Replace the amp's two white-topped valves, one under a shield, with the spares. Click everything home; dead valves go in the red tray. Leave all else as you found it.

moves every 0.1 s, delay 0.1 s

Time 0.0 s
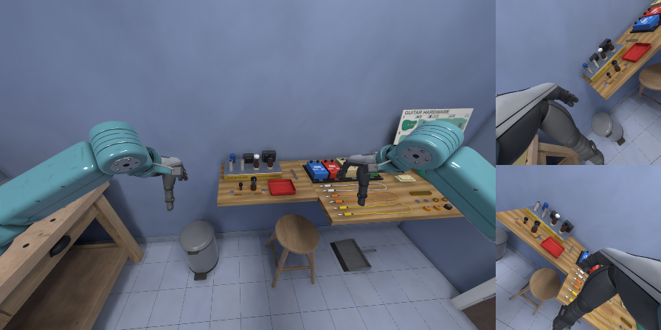C535 R573584342500600500498500600096t515488623i521606624m504606625e615571269 L446583338500600500502500400096t515512623i521394624m504394625e385561283

hold
B503500500
B512498501
B523497502
B534496504
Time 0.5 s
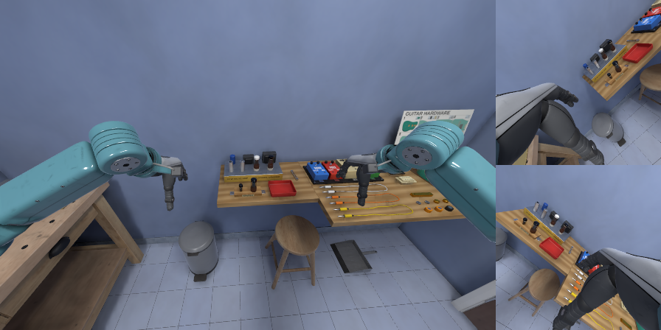C535 R573584343500600501498499600096t515488623i521606624m504606625e615571270 L446582339500600500502500400096t515512623i521394624m504394625e386561283

B544495504
B552493505
B557492506
B561492506
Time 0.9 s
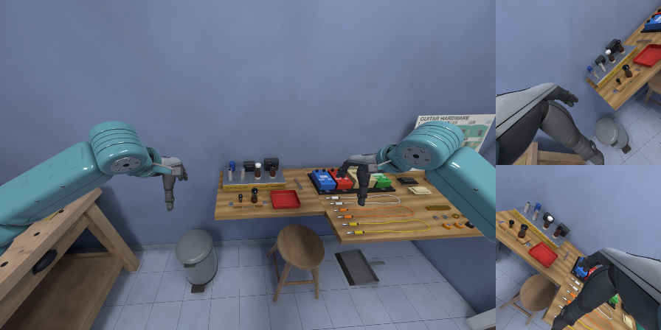C535 R573584342500600500498500600096t515488623i521606624m504606625e615571266 L446583338500600500502500400096t515512623i521394624m504394625e385561280

B563492506
B562493506
B559493506
B555493505
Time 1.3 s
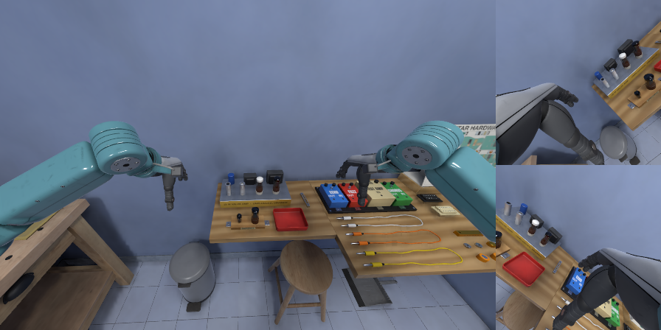C535 R573584342500600500498500600096t515488623i521606624m504606625e615571269 L446583338500600500502500400096t515512623i521394624m504394625e386561282

B549494505
B540495504
B530496503
B520497502
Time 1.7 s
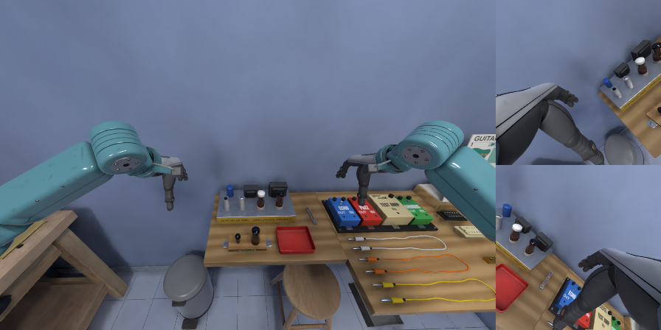C535 R573584342500600500498500600096t515488623i521606624m504606625e615571267 L446583338500600500502500400096t515512623i521394624m504394625e385561280

B509499501
hold
hold
hold
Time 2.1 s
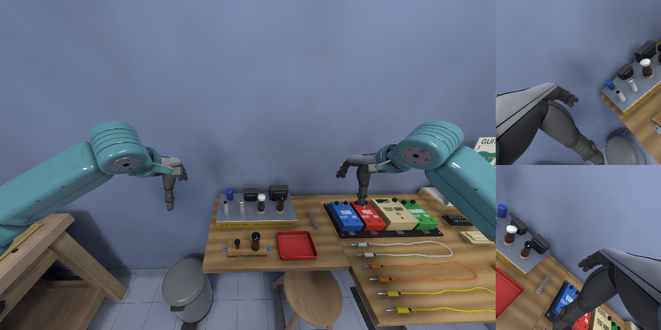C535 R573584342500600500498500600096t515488623i521606624m504606625e615571270 L446583338500600500502500400096t515512623i521394624m504394625e386561283

hold
hold
hold
hold
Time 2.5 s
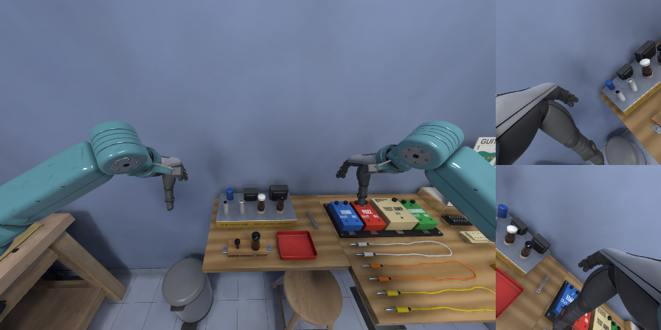C535 R573584342500600500498500600096t515488623i521606624m504606625e615571269 L446583338500600500502500400096t515512623i521394624m504394625e385561282

hold
Li501500500
Lm501500500
Li502500500m502500500
hold
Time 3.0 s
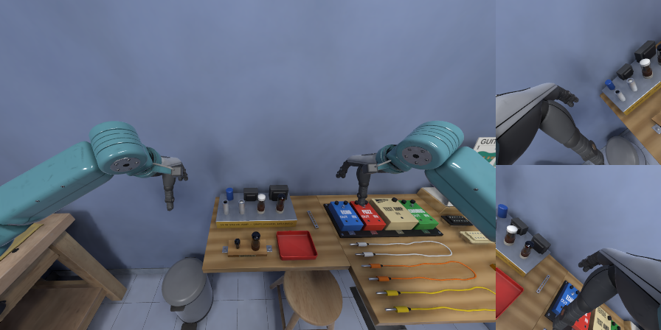C535 R573584342500600500498500600096t515488623i521606624m504606625e615571269 L446583338500600500502500400096t515512623i523395624m506394625e385561283

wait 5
Ri501500500
Rm501500500
Ri502500500m502500500
Rm502500500
hold
hold
hold
hold
R493503503500499500500t500504501i500493501m500496500 L505504503500501500500t500496501i501507501m500504500
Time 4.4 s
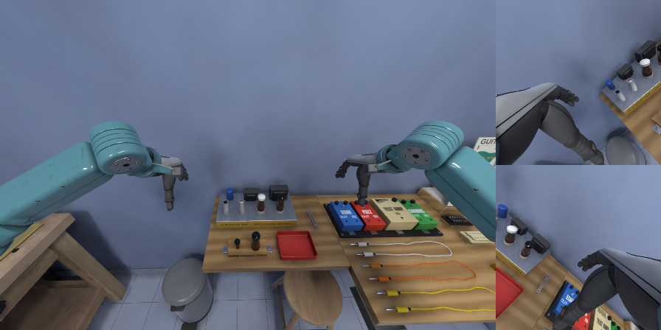C535 R573584342500600500498500600096t515488623i523605624m506606625e615571269 L446583338500600500502500400096t515512623i523394624m506394625e385561283

R485507506500497500500t500509501i500487501m500490500 L512508507t500491501i501513501m500510500
R476511509500495500500t500511501i501486501m500488500 L518513512500502500500t500488501i500514501m500512500
R470513511500494500500t500513500i501489500m500488500 L523517515500503500500t500487500i500511500m500512500
R463517514500493500500t500512500i500489500m500488500 L529522518500505500500t500488500i500511500m500512500
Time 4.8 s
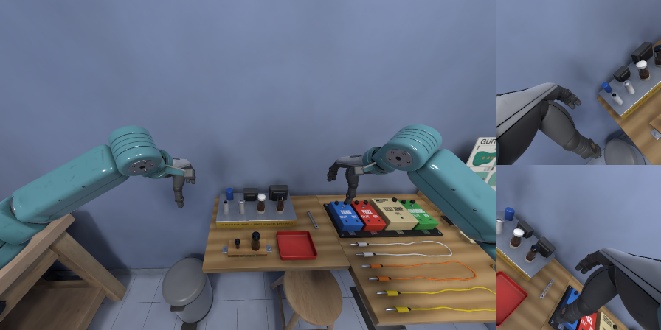C535 R565587345500600500493500600080t515498624i524591626m506595625e611573273 L452587342500600500499500400080t515501624i524409626m506405625e389563285

R459519516500492500500t500512500i500489500m500488500 L534524521500505500500t500488500i500511500m500512500
R461517515500492500500t500513500i500489500m500488500 L537526523501505500500t500488500i500510500m500512500
R467514512500493500500t500511500i500494500m500488500 L538526523501505500500t500496500i500505500m500505500
R475511508501495500500t500509500i500495500m500495500 L538526523501505500500t500497500i500503500m500505500
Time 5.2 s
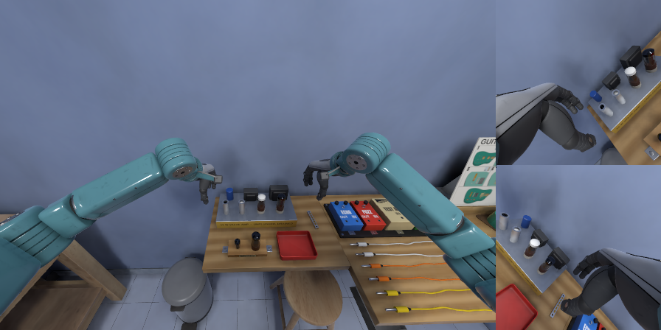C535 R549595351500600499482501598050t515514624i524578626m506580625e601578281 L467597351500600500492500400051t515487624i524422626m506420625e401568291

R483507506501497500500t500502500i500496500m500495500 L537526523501505499500t500497500
R492504503500498501500t500502500 L537526523501505499500t500489499i499506499m500506499e534505510
R498501501t500509499i499494499m500494499 L535525521500505500500t500499500i500500499m501501500
Rt500501500i500500499m500499500 L529523518501504500500t500501500i500499500
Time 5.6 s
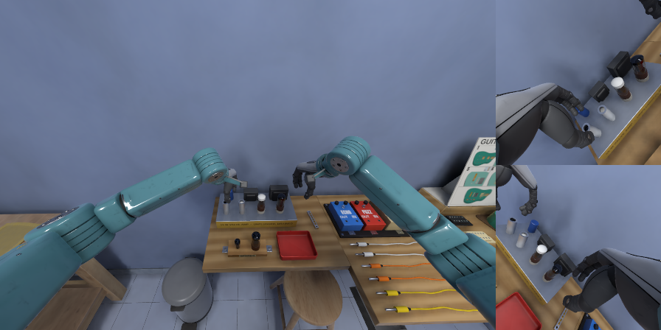C535 R543597354500600500478500597039t515519624i524573626m506574625e596579284 L483609360500600499484499401040t515480624i523426625m506425625e416571296

Rt500499500i500501500 L521522513501503499500
L511519507
L504515503
L500509501
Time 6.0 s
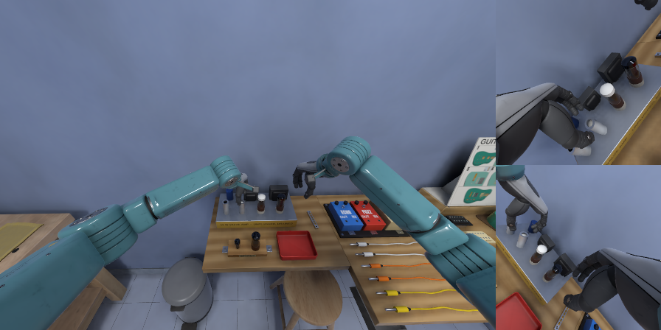C535 R543597354500600500478500597038t515520624i524573625m506573625e596579284 L490617365500600500481500402045t515483624i524424625m507423625e426573298

hold
hold
hold
hold
L500507500t500494500i500506500m500506500
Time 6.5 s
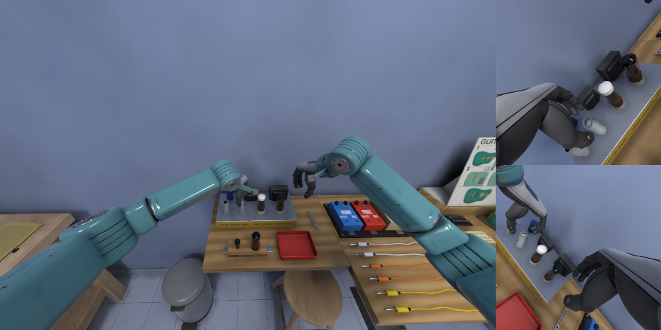C535 R543597354500600500478500597038t515520624i524573625m506573625e596579284 L490619365500600500481500402045t515483624i524424625m507423625e426575297

L500514501t500489500i500511500m500511500
L501519501t500488500i500512500m500512500
L501521500t500489500
L500518500t500497500i500506500m500506500
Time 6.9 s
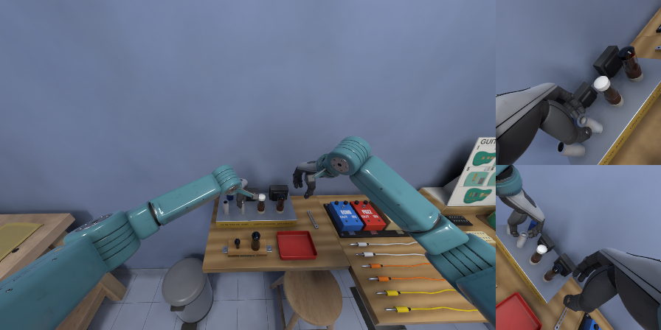C535 R543597354500600500478500597038t515520624i524573625m506573625e596579284 L491625366500600500481500402023t515473624i524434626m507434626e427577296

L499513499t500497500i500500499m499500500
L499508499t502481493i498511496m499510495
Lt505462482i497521492m499519490
Lt507454472i496527488m499525486
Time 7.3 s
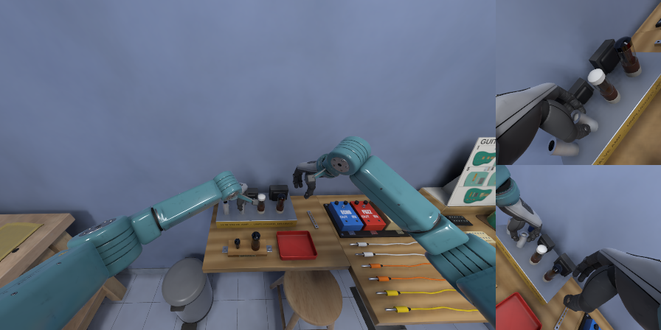C535 R543597354500600500478500597038t515520624i524573625m506573625e596579284 L490629366500600500481500402017t516468624i524436625m506436625e428579295

Lt507454471i495528488m498525486
Lt507455472m499526487
Lt506457475i496527489m500524488
Lt505462479i494522491m500522490
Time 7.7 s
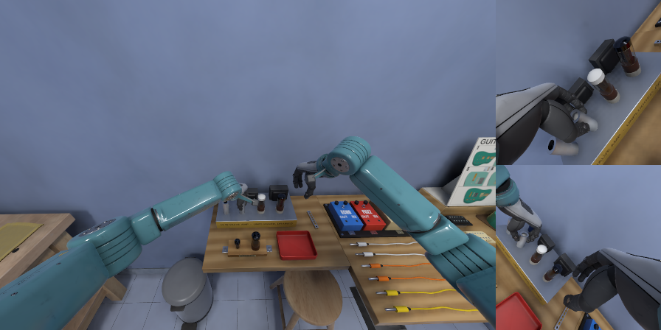C535 R543597354500600500478500597038t515520624i524573625m506573625e596579284 L491629365501600501481501402015t515467623i525437625m505436625e428579295

Lt504468484i496519492m501519491
Lt504474489i499517494m500516493
Lt503479492i498513496m499513495
L500497500t502482493i497511496m499511495
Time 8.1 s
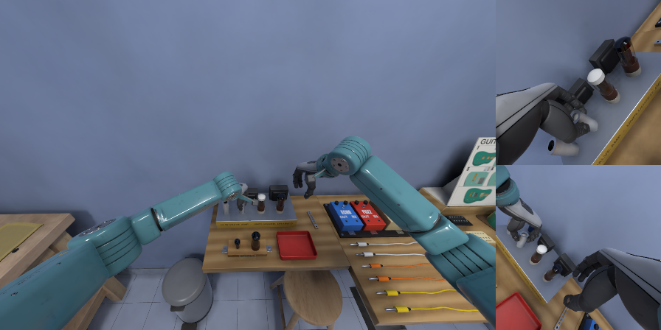C535 R543597354500600500478500597038t515520624i524573625m506573625e596579284 L491629365501600500481501402016t515468624i525437625m506436625e428579295

L499493500t502484495i497510497m500510496
L499490500t502483494i497511496m500512495
L499488500t503476491i496515495m500515494
L500488500t503474490i496517494m500516493
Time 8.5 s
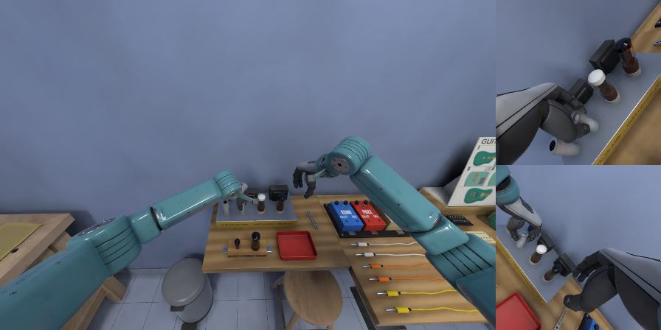C535 R543597354500600500478500597038t515520624i524573625m506573625e596579283 L490628365500600499481499402017t516468624i525436626m506436626e428579295

Lt503473488i496518493m500518491
Lt502475490i497516494m500516493
Lt502477491i497514495m500514494
Lm499514494
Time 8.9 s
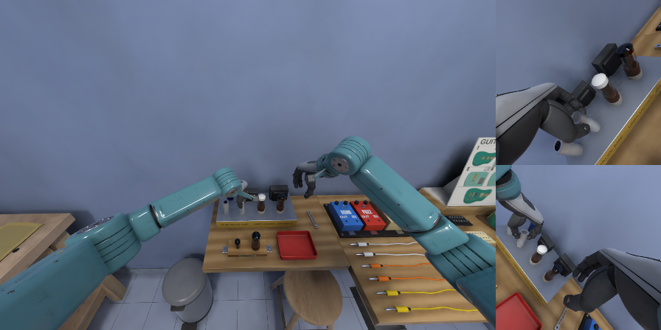C535 R543597354500600500478500597038t515520624i524573625m506573625e596579284 L490626365500600500481500402016t516468624i524437625m507436626e428578296

L500500500
hold
hold
L501493501t501480493i498512496m500512495
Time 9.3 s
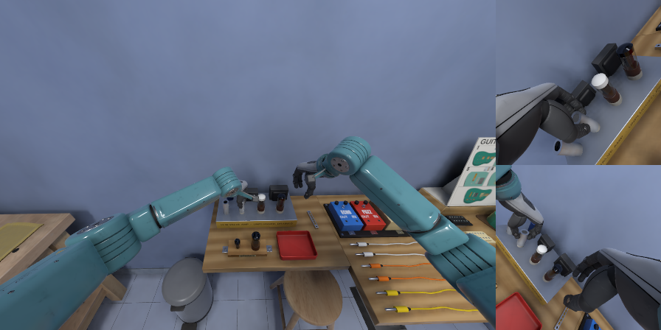C535 R543597354500600500478500597038t515520624i524573625m506573625e596579284 L490626365500600500481500402016t516468624i523437625m506437626e428578296

R499501500 L501485501t500484495i499510497m500510496e499490505
R493502501 L501477501t500487496i499509497m500508496
R486505503 L500472501t500488497i499508498m501507497
R479507505 L499467500t500489497i498507498
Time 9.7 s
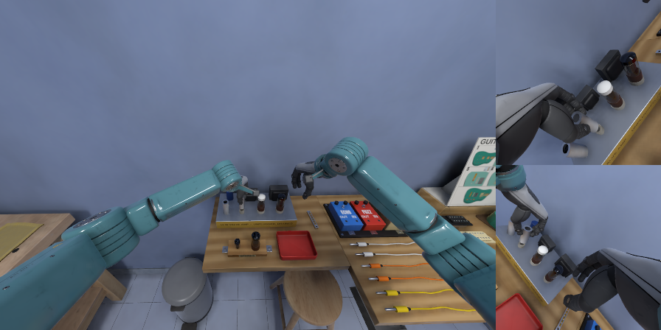C535 R541598354500600500477500597038t515520624i524573625m506573625e595580284 L491619366500600500481500402017t515469624i524438625m506437625e427575297

R472509506 L496468500t500490497i498506498m500506497
R465512508 L482476498t500490497i498505498m500505498
R459514509 L466486495t500491497
R455515509 L455492493i499504499
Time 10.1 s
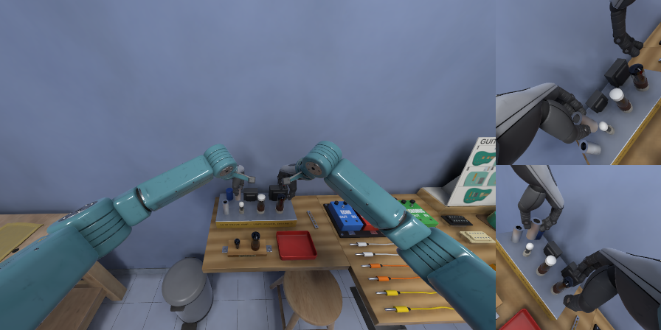C535 R526603358500600499478501597038t515520624i524573625m506573625e582582290 L483606365500600500481500402018t515470624i523438625m506437625e419570298

R454515509 L451495493e458497488
R454516510 L451496493
R455516510 L452496493t501491498
R456514510 L453496493
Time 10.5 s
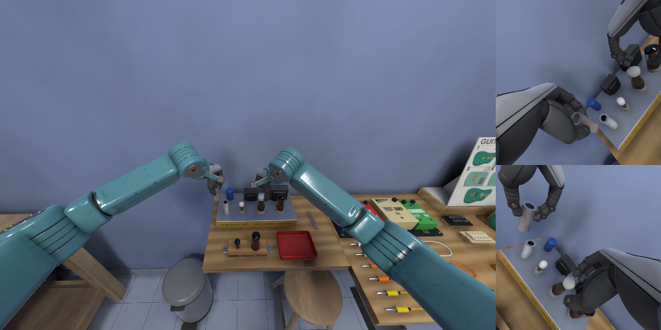C535 R506610362500600499478501597038t515520624i524573625m506573625e566583294 L462604362500600500481500402018t515470624i524437625m507437625e402569291

R458514509 L454496493
R466515507 L460497494
R476516504 L468498495
R488516502 L477498496
